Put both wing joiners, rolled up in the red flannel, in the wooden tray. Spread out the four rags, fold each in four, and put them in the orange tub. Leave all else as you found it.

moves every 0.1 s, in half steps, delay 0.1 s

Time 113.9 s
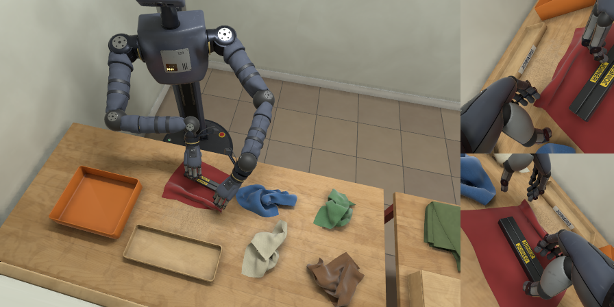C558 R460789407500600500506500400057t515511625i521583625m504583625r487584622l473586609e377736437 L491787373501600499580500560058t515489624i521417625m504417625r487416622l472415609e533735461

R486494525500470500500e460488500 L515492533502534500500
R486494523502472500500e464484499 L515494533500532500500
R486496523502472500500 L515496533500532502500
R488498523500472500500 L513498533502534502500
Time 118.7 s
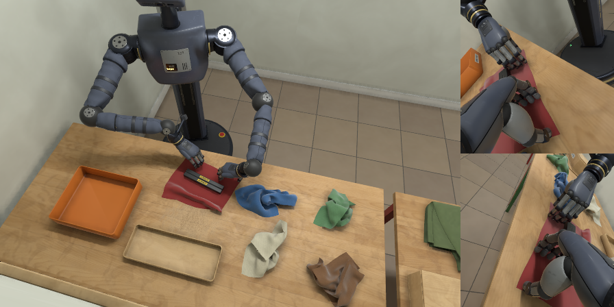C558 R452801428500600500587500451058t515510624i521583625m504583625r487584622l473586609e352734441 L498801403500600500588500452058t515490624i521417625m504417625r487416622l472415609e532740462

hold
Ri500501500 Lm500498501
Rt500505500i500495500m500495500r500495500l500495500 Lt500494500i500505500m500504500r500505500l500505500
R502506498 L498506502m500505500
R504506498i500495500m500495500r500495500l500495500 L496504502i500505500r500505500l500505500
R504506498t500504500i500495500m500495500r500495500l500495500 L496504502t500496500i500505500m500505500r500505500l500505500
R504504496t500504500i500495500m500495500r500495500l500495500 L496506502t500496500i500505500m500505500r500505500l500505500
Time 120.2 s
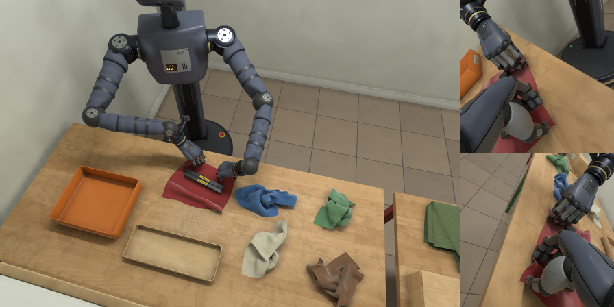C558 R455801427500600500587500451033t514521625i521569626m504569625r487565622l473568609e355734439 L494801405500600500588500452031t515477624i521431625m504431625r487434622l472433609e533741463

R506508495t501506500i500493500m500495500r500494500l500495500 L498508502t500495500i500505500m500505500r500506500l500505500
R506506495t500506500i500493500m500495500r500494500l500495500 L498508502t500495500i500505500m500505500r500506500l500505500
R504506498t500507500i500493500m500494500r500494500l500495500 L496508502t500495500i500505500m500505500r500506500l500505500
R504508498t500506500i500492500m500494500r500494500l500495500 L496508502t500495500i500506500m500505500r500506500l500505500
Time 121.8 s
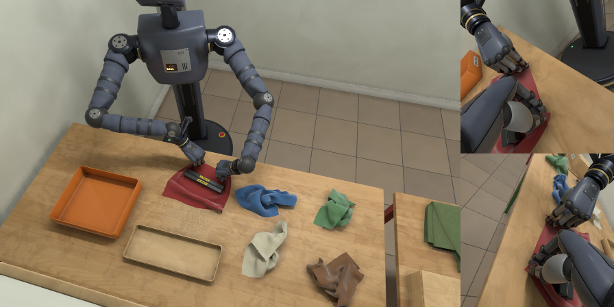C558 R458800425500600500587500451000t515539625i521552626m504551627r487547621l472549609e358734439 L491801406500600500587500452000t515463625i522448626m503448626r487453621l472451609e534741464

hold
R498500500 L504500496
R496490498 L503490494
R491480493 L503478490
R489470491 L503468488
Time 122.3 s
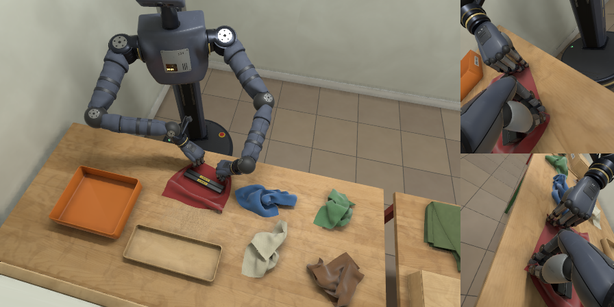C558 R457799425500600500587500451000t515540625i522552626m504552627r487547621l472549609e358733439 L492799405500600500587500452000t515462625i520448626m503448626r487453621l472451609e534741464

R487466489 L498466482498498500500
R485468485 L496466478498496500500
R482472481502502500500 L494468472500492500500
R482474477 L493472470500492500500
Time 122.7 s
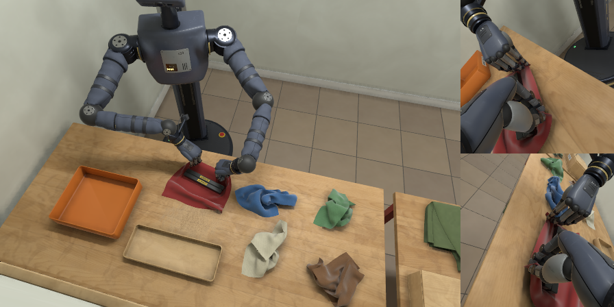C558 R455792422500600500587500451000t515540625i522553626m504552627r487547621l472549609e355729438 L491792402500600500588500453000t514462625i520447626m503448626r487453621l472451609e532738461

R480478476500502500500 L489476467500490500500
R477482472500504500500 L489480467500488498500
R477488470500506500500 L487486465498486498500
R477494468500508502500 L487494463498486498500
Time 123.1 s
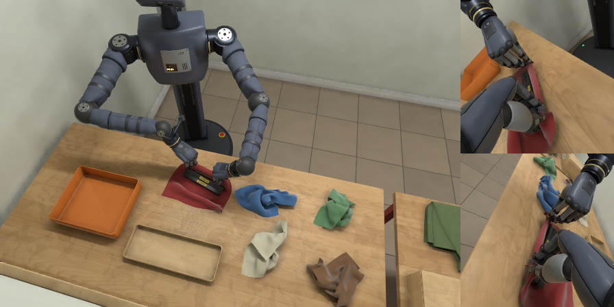C558 R451788416501600500586500449000t516541625i522554627m504552627r487547621l472549609e351725438 L488787395500600500592500460000t514461624i521446627m503448626r487453621l472451609e527735457

R477500468500508502500e490486501 L487500463500484500500
R477506468500508500500 L487506465500484500500
R479512470500506500500 L487510469498486498500
R482516476502506502500 L490512473498488498500
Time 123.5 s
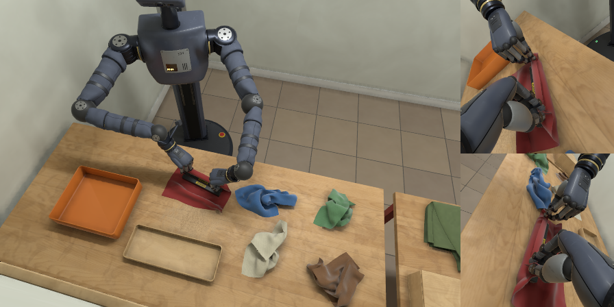C558 R447788409501600500583499444000t516541625i522554627m504552627r487547621l472549609e349723439 L484788388499600501595501470000t514460624i521446627m503449626r487453621l472451609e520733453

R486514481 L494510478498490498500
R489510487500504500500 L497508484498492498500
R493506493 L499504490
R496504498
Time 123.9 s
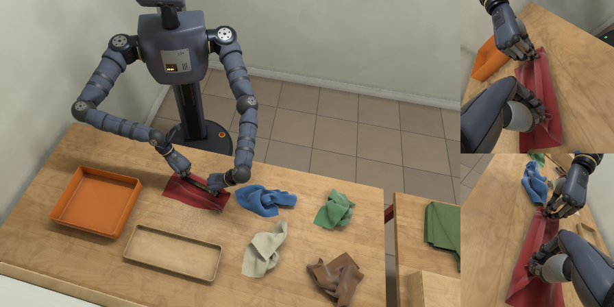C558 R445790405501600500581500441000t516542625i522555627m504552627r487547621l472549609e349724439 L482790384500600500597500476000t514460624i521446627m503449626r487453621l472451609e515732451

hold
hold
R496506498500502502500 L502504496
R496508496 L499510494500498500500
R493512493500502502500 L497512492
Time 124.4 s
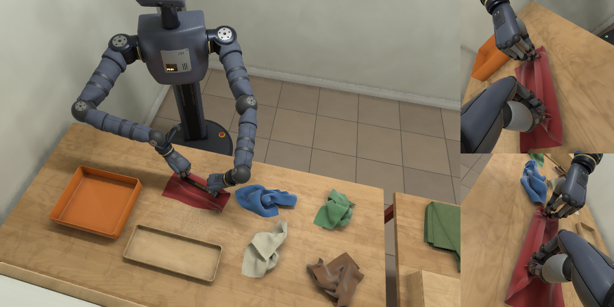C558 R444790405500600500581500441000t516542625i522555627m504552627r487547621l472549609e348725439 L482790384500600500597500476000t514460624i521446627m503449626r487453621l472451609e513732451

R493516491500504502500 L497514490500496498500
R493518491500504502500 L497516490498496498500
R493518493500504502500 L497518490498496500500
R495520494 L497518490500496500500
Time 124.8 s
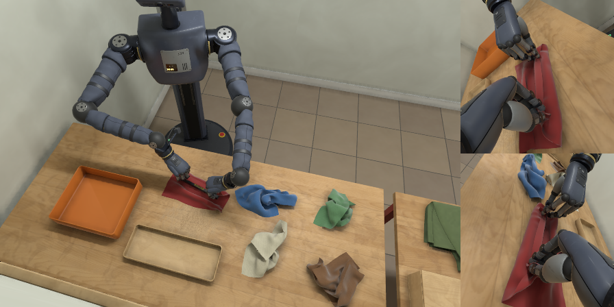C558 R443793403500600500579500439000t516542625i522555627m504552627r487547621l472549609e349726439 L481793382500600500598500479000t514460624i521446627m503449626r487453621l472451609e509732449

R495520494500504500500 L497518492500496498500
R493516495 L497516494i499514495
R493516495 L500516498
L502516498500498500500
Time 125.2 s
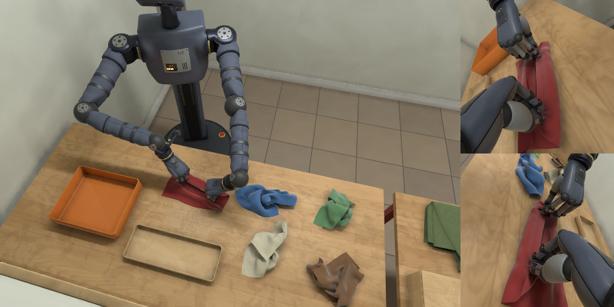C558 R443795401500600500578500437000t516542625i522554627m504552627r487547621l472549609e349727440 L480795381500600500598500481000t514460624i521446627m503449626r487453621l472451609e501730447

hold
hold
R496516498
R494516499t500508496i499494497m500499497r500505501l499505501 Lt502491497i500507498m501499499r500495501l499495501
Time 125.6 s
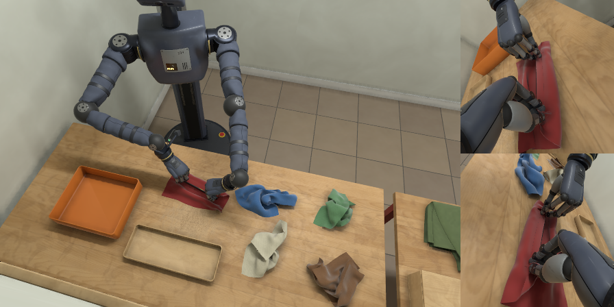C558 R443795401500600499578499437000t516542625i522554627m504552627r487547621l472549609e349728440 L480795381500600499598500482000t514461624i521447627m503450626r487453621l472451609e501730447

R492518499t500494499i499509500m500509499r499515501l499512501 L504518498t502504499i500495499m501490500r499485501l498489501e488500499
R490520499t499485500i499512499m500513500r499518500l500518500 L504518500t501513500i500488500m501487500r500483501l499482501
R488522499502500504500t499482501i499513499m500515500r501512500 L504518500502500498500t501515500i499485499m500485500r500483500l501484499
R490522497t499484500i500512499m500513499r501509500l501506499 L506516499t501514501i499484499m500486500r501491499
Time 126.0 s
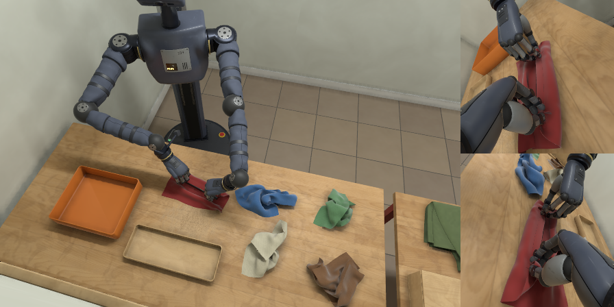C558 R442795401501600499578499437006t516537624i521559626m504558625r486560622l471561610e349728440 L480795381500600499598500482007t515464624i521443626m504442625r487440622l471440610e501730447

R492520497t500488500i500511500m500513500r501505500l501505499 L502516500t501510500i500485499m500488500l501495499
R492520497i499510501m500510501 L502516500t500504500i500487500e492504499
Rt501500500i499510502 L500514498t500499500i500489501
Rt500508500i500506502m500504502r500498500l500499500 Lt500492499i500495502r500501500l500501500
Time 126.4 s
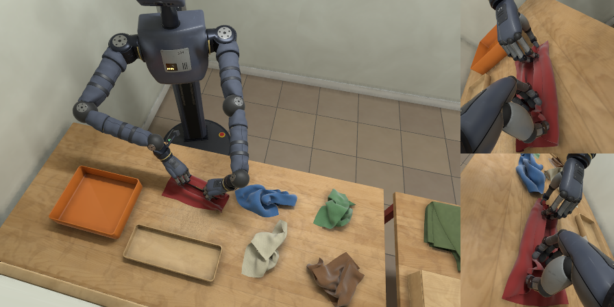C558 R441796402500600500578500438032t515521624i521566623m504569623r488569622l473570609e348728440 L481796381500600500598500482034t515479624i521432623m504428624r488431621l472429609e500730447

Rt501514498i500501501m500500501 Lt501487498i500501502m500502500
Rt501517497i500497501m500498501 Lt501484496i500504501m500504500
Rt501512497 Lt501488497
R493510495504508504500t500501499i500502501m500502501r500503500l500503501 L505502492502496498500t500498500i500499501m500500501r500497501l500498500
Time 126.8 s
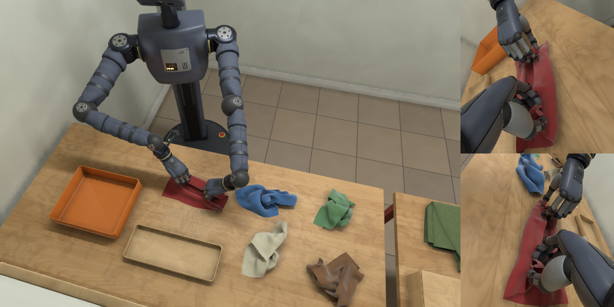C558 R441796402500600499578499438019t516533623i521566623m504569624r488567622l473569609e348728441 L480796381500600500598500482022t516467623i521432624m504429624r488432621l472430609e499729447

R492500497504514504500t499485503i500511502m500510502r500511500l500509501 L509488485502490498500t499515503i500490502m500492501r500490501l500490501e514494501
R492490497502520504500t499473503i500518501m500515501r500513500l501513500 L509482483500484500500t499526503i500484501m500487500r500486500l500486500
R496484500500526502500t499476502i500517501m500514501r500513500l500513499 L507482493500482500500t499524502i500485501m500488500r500487500l501489500
R502482504500528502500i500512500r500509500l500509499 L506486501500478500500l501493499
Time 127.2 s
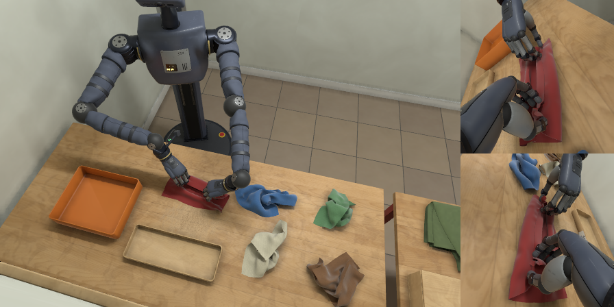C558 R440795401499600501572501431037t515524624i521575625m504577625r488576622l473578610e347728441 L481794378501600500599500488037t515476624i521424625m504423625r488423622l472421610e504729448

R503486506500530502500i500504500 L504488504500474500500r500496500l500496499
R500488504500532500500e512500495 L504490504498474500500
R500490504500532500500i500499500 L504490504498474500500l500499500
R503490506500530502500 L502490504500474502500
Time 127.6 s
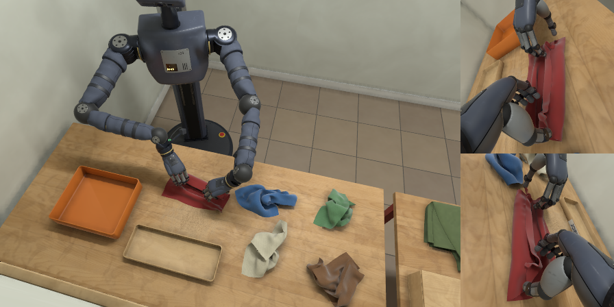C558 R440792402499600502555502416060t515510624i521585625m504585625r488585622l473587609e349728440 L483791379501600500600499506059t515490625i521416626m504416625r487415622l472414609e519734453

R505490508500530502500 L504490504500474502500
R503490506498532500500 L504490504500474500500
R501490506498532500500 L503490506500474500500
R501490506500532502500 L502490504500474500500
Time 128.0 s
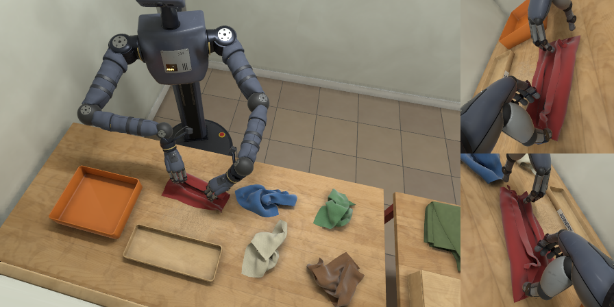C558 R440789403499600501534502406060t515509624i521585625m504585625r488585622l473587609e353730439 L484789380501600500597499525060t515491625i521416626m504416625r487415622l473413609e528736458

R501490506500530502500 L504490504500474500500
R503492506500528500500 L504492504500474500500
R503492506500526500500e524498494 L504492504500478500500
R500492504500522502500 L502494504500482500500
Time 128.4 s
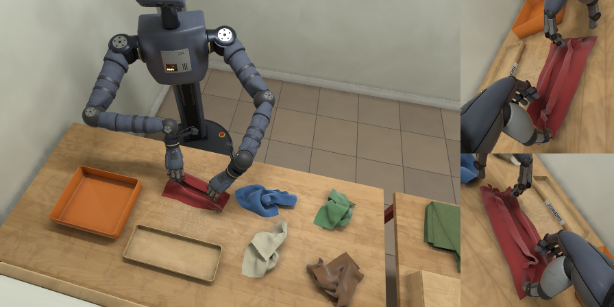C558 R440787404499600501512502401060t515509624i521585625m504585625r488585622l473587609e357731438 L484787380501600501590499544060t515491625i521416626m504416625r487415622l473413609e534736462

R500494502500516502500 L502496502500486500500
R500498502500510500500 L500498502500492500500
hold
hold
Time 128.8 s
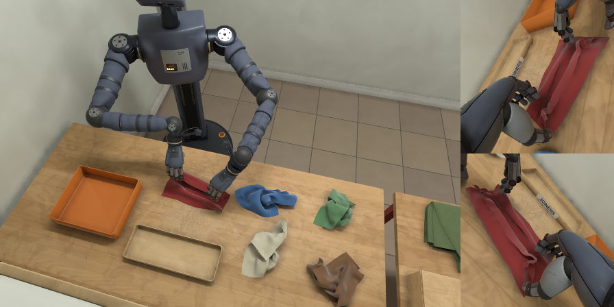C558 R441786405499600502499502400060t515509624i521585625m504585625r488585622l473587609e361731437 L485786381500600501585499553060t515491625i521416626m504416625r487415622l473413609e537736464

Rt500499500l500501500 L500500500t500502500i500499500m500498500r500499500l500499500
R500502500500502500500t500496500i500503500m500503500r500503500 L500502500500496502500t500504500i500497500m500496500r500497500
R502504498500506498500 L498502500502492502500
R502504498498510496500 L498504502502490502500
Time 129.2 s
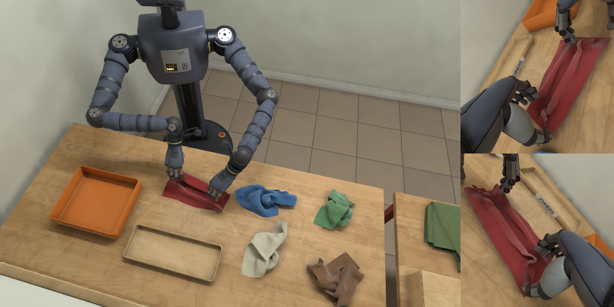C558 R441786405499600502497502400064t515507624i521586625m504586625r488587622l473588609e361731437 L484786381500600501583500555065t515493625i521414626m504413625r487413622l473412609e537736464

R502504498497512494500 L496504502502488504500
R502504500497514494500 L496506502503486506500l500499500
R504506500497514494500 L494504501505486506500
R504506500497514494500 L494506503504486504500l500499500
